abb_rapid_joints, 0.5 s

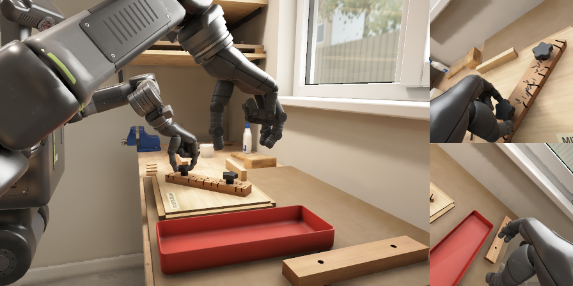R joints 114 83 -72 112 -92 92 -151, 401 -407 255, 0 0 -100, 100 0 0, 66, tips 15 6 124, 24 88 126, 6 87 125, -10 40 66, -21 39 60. L joints 109 15 -95 118 69 -98 114, 409 -2 109, 0 0 -100, -97 -23 0, 21, tips 15 -21 124, 15 -71 125, 6 -43 71, -9 -40 63, -21 -39 57. Torso joints 258. Base. Camera 204 -804 332, 35 92 -18, 94 -35 0
T_ROB_R: MoveAbsJ [113.7,83.5,-72.0,112.4,-91.5,91.5,-151.5], vmax, fine, tool0;
T_ROB_R: g_MoveTo 66.4;
T_ROB_R: Set_thumb [15.1,5.9,124.4];
T_ROB_R: Set_index [23.6,87.6,125.6];
T_ROB_R: Set_middle [6.0,87.1,125.3];
T_ROB_R: Set_ring [-9.7,40.2,66.1];
T_ROB_R: Set_little [-21.4,38.9,59.7];
T_ROB_L: MoveAbsJ [109.1,15.4,-94.5,117.6,69.1,-98.1,113.7], vmax, fine, tool0;
T_ROB_L: g_MoveTo 21.1;
T_ROB_L: Set_thumb [14.9,-21.3,124.0];
T_ROB_L: Set_index [15.0,-71.3,125.0];
T_ROB_L: Set_middle [6.4,-43.5,70.8];
T_ROB_L: Set_ring [-9.4,-40.3,62.8];
T_ROB_L: Set_little [-20.8,-39.2,56.6];
Set_torso [258.0];
Set_base [0.0,0.0,0.0];

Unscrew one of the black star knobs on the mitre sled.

T_ROB_R: MoveAbsJ [113.7,83.3,-72.0,112.4,-91.6,91.6,-151.3], vmax, fine, tool0;
T_ROB_R: g_MoveTo 66.8;
T_ROB_R: Set_thumb [15.3,5.7,124.4];
T_ROB_R: Set_index [23.7,86.9,125.6];
T_ROB_R: Set_middle [6.0,86.9,125.3];
T_ROB_R: Set_ring [-9.7,40.2,65.4];
T_ROB_R: Set_little [-21.1,38.9,59.0];
T_ROB_L: MoveAbsJ [120.1,-0.3,-107.4,96.8,99.4,-104.5,154.4], vmax, fine, tool0;
T_ROB_L: g_MoveTo 6.1;
T_ROB_L: Set_thumb [17.2,-44.1,118.0];
T_ROB_L: Set_index [18.5,-49.3,119.0];
T_ROB_L: Set_middle [6.5,-43.5,64.9];
T_ROB_L: Set_ring [-9.5,-41.1,57.4];
T_ROB_L: Set_little [-20.9,-40.2,52.6];
Set_base [0.1,0.0,0.0];
